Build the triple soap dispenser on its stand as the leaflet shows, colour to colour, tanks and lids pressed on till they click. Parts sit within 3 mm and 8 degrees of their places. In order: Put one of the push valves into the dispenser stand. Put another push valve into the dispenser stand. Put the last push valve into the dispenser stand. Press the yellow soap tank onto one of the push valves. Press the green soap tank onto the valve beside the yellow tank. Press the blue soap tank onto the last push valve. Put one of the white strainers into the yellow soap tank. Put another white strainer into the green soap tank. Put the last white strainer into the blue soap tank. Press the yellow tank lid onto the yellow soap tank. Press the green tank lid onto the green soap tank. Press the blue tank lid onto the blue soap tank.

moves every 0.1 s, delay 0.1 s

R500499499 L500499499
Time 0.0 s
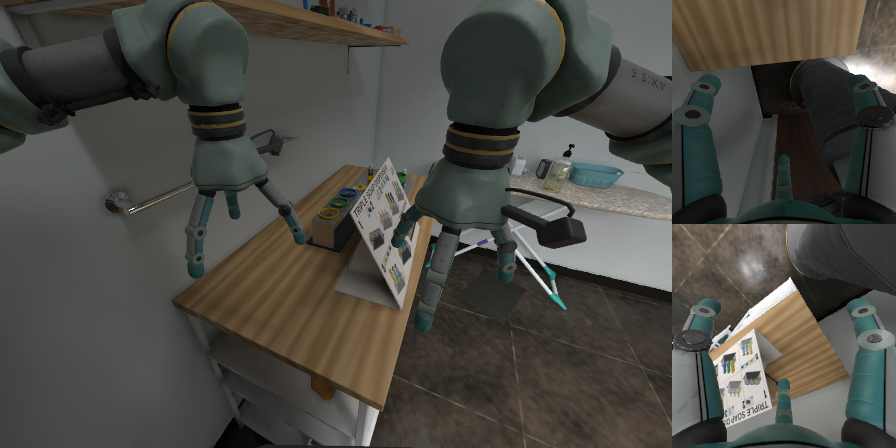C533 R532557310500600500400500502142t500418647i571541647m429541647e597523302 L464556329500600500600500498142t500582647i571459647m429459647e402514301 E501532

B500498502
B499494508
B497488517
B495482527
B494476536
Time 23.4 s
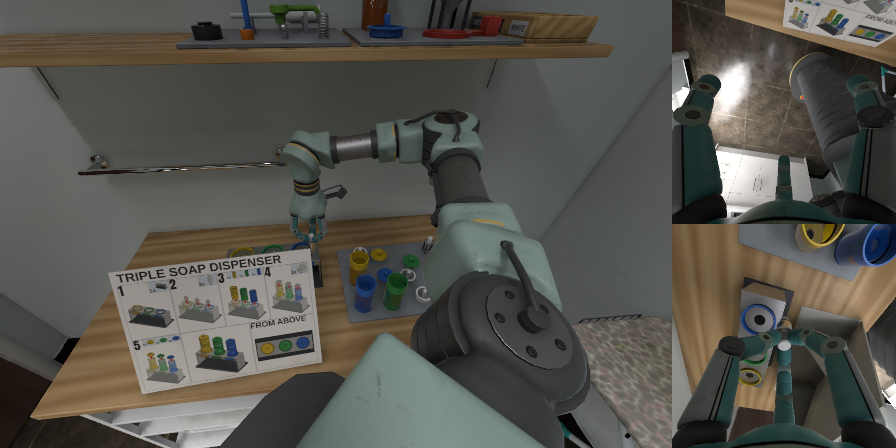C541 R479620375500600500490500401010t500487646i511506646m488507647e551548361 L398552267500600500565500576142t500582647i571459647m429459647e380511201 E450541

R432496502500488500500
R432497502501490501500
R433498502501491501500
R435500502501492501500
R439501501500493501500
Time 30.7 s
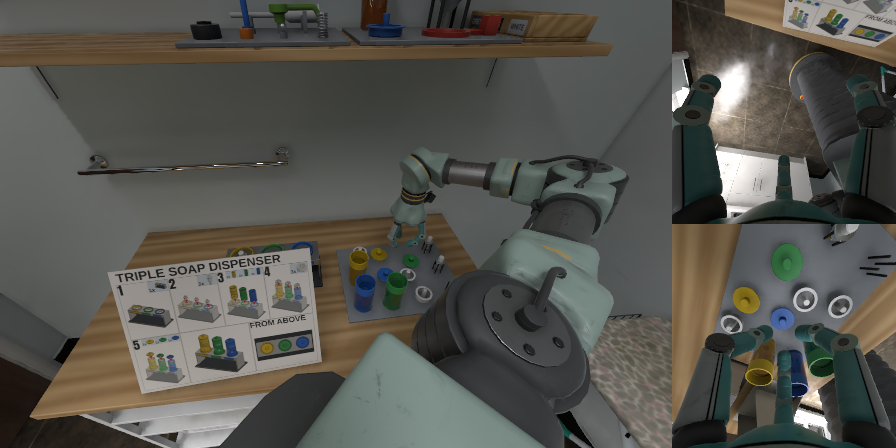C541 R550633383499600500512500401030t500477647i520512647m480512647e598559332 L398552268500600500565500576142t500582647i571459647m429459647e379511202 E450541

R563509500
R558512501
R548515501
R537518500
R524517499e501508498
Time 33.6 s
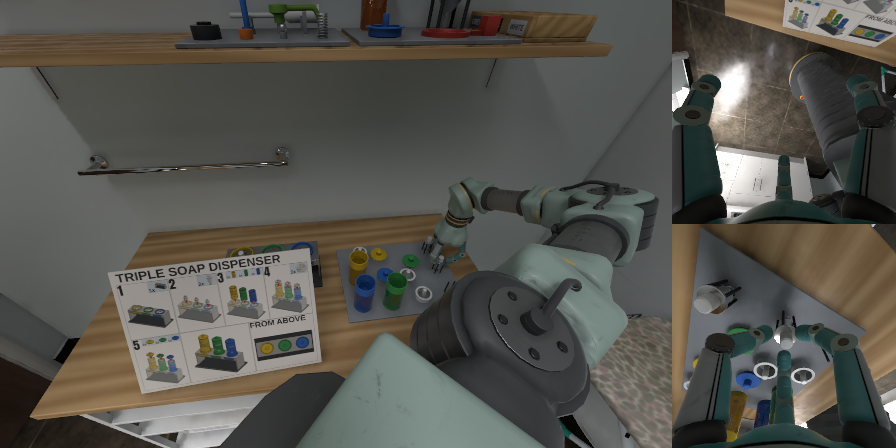C541 R582654384500600500512500401029t500478647i520511647m481511647e604564324 L398552268500600500565500576142t500582647i571459647m429459647e379511202 E450541

Rt500505500i495497500m505497500
Rt500505500i495497500m505497500
Rt500505500i495497500m505497500
Rt500505500i499500499m506497499
Rt500501499i497498498m503498498
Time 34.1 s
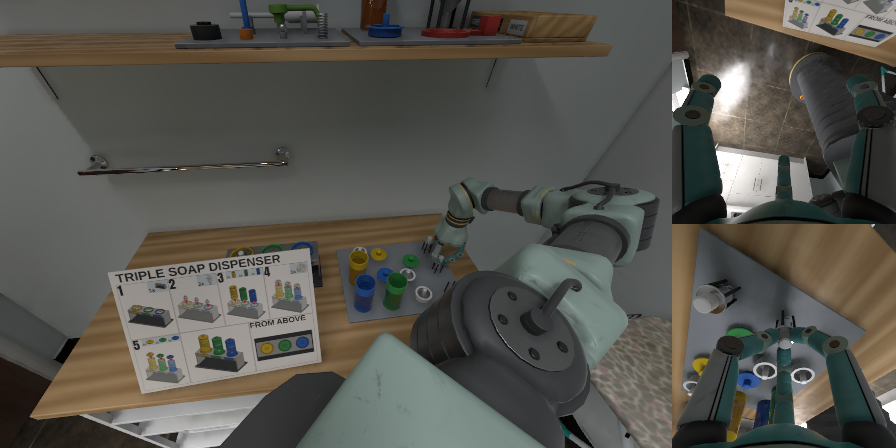C541 R583654384500600500512500401014t500486647i514508648m488507647e604564324 L398552268500600500565500576142t500582647i571459647m429459647e379511202 E450541

Rt500506497i490494495m509495495
Rt500510494i484491491m513492491
Ri485492492m513493492
hold
Rm512494493
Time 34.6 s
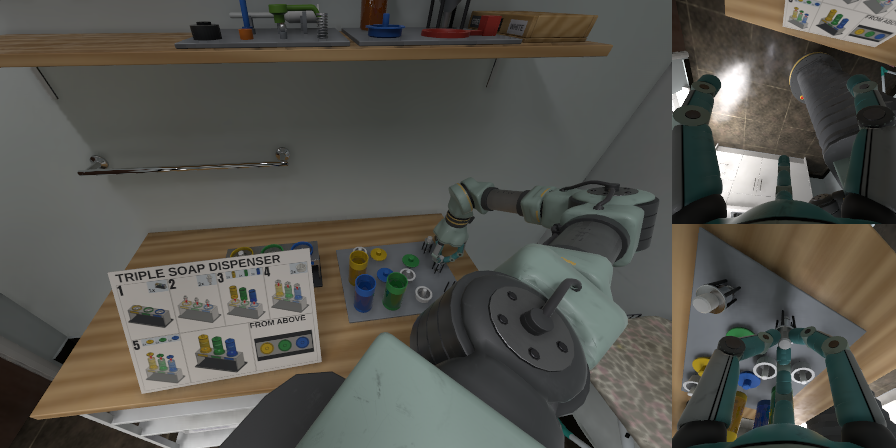C541 R583654384500600500512500401011t500487646i513507647m489506646e604564324 L398552268500600500565500576142t500582647i571459647m429459647e379511202 E450541

hold
hold
R500489498
R500477498
R499459498e507492491
R496446498e507489491
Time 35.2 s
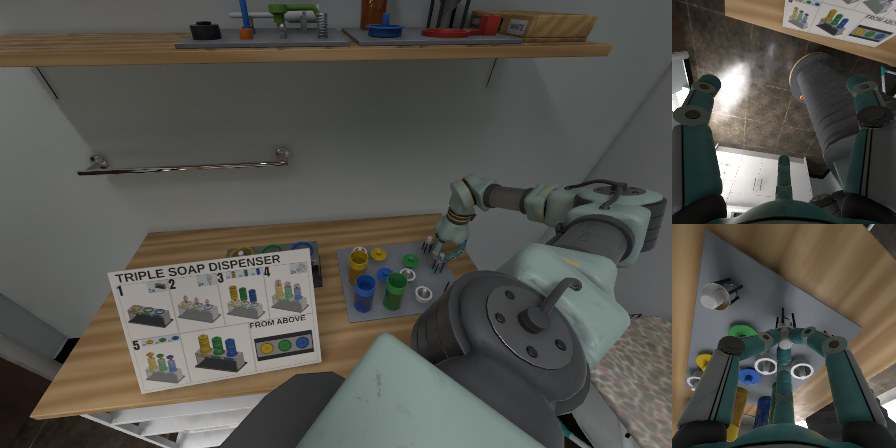C541 R582649384500600500512500401011t500487646i513507647m489506646e605563323 L398552268500600500565500576142t500582647i571459647m429459647e379511202 E450541

R483441498t500510495i485491492m513493493e503489497
R469446498t500511494i484490490m515492491
R453457498t500513493i482489489m517491490
R443469497m517491489
R436478497t500511494i484490490m515493491
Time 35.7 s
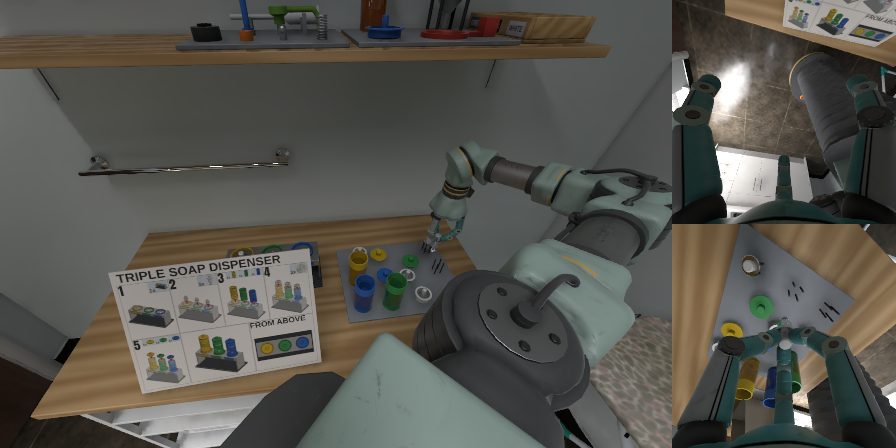C541 R571628384500600501512501401010t500487646i513507647m490506646e606559322 L397553268500600500565500576142t500582647i571459647m429459647e379511202 E450541

R434485497t500509495i487491492m512494493
R433489497t500509496
R433492496
R433494496
R433496496
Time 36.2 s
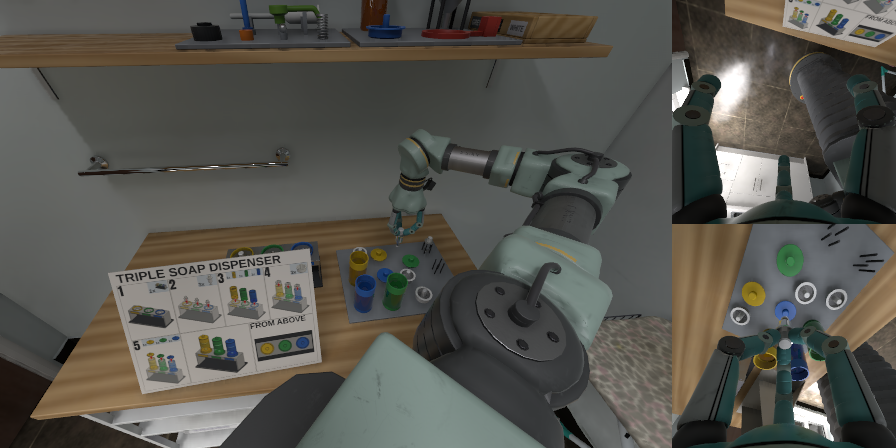C541 R542623383500600500512500401011t500487646i513507647m490506646e596556335 L398553268500600500565500576142t500582647i571459647m429459647e379511202 E450541

R433497497
R433497497
R433496497
R433496496
R433496496
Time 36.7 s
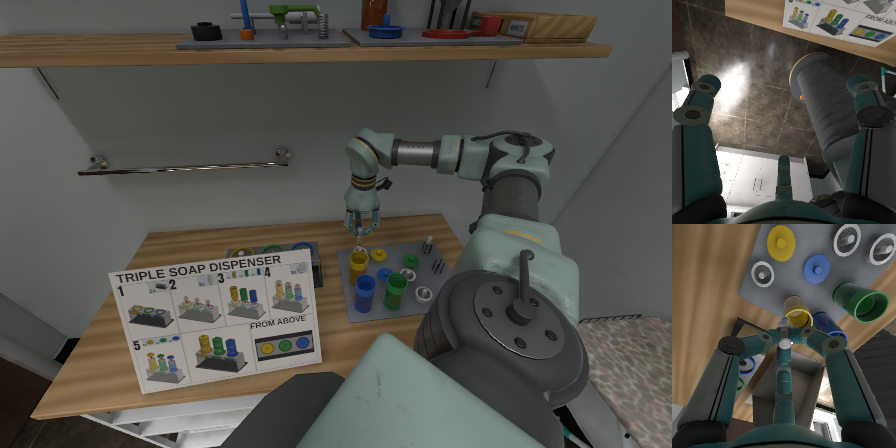C541 R513622383500600500512500401011t500487646i513507647m490506646e578555350 L398553268500600500565500576142t500582647i571459647m429459647e379511202 E450541

R433496496e441495525 Le501500502
R433497496
R433497497
R433498496
R434499496
